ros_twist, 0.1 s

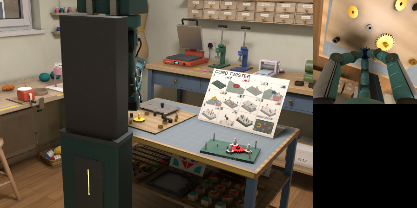R 490 205 94, 1 0 -100, -29 -96 0, 12, tips 0 -14 152, 13 7 152, -13 7 152. Base. Camera -1104 -643 651, 88 37 -29, 40 -92 2

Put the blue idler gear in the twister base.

twist: {linear: {x: -0.049, y: -0.222, z: 0.014}, angular: {x: 0.02, y: -0.04, z: -0.45}}
gripper: {position: 0.000}
thumb: {thumb_x: 0.000, thumb_y: 0.013, thumb_z: -0.008}
index: {index_x: -0.011, index_y: -0.010, index_z: -0.010}
middle: {middle_x: 0.011, middle_y: 0.000, middle_z: -0.010}
cmd_vel: {linear: {x: 0.000, y: 0.000}, angular: {z: 0.00}}
